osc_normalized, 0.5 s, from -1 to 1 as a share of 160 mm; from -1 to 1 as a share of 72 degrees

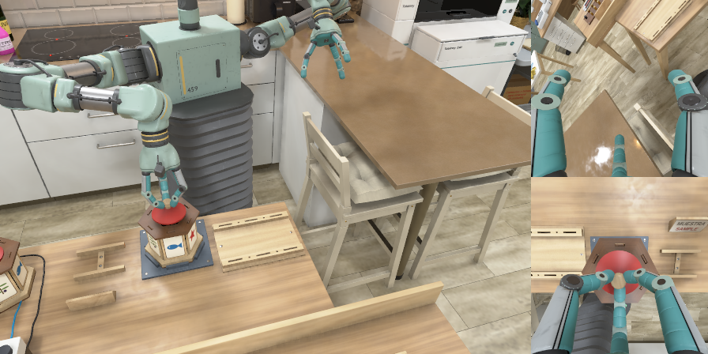R 489 -280 169, 27 -7 -96, -69 -71 -14, 14, tips 0 -16 145, 12 7 144, -13 8 144. L 356 308 337, 66 -23 -71, -49 -85 -18, 142, tips 0 82 147, 71 -41 147, -71 -41 147. Camera 1199 -444 808, -66 41 -63, 52 86 2

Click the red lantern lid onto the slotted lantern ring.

[-0.002, -0.007, -0.030, 0.014, 0.022, 0.000, 0.81, 0.000, 0.000, 0.000, 0.006, -0.001, 0.004, -0.004, -0.007, 0.000, 0.000, 0.000, 0.000, 0.000, 0.000, 0.000, -1.00, 0.000, 0.000, 0.000, 0.000, 0.000, 0.000, 0.000, 0.000, 0.000]
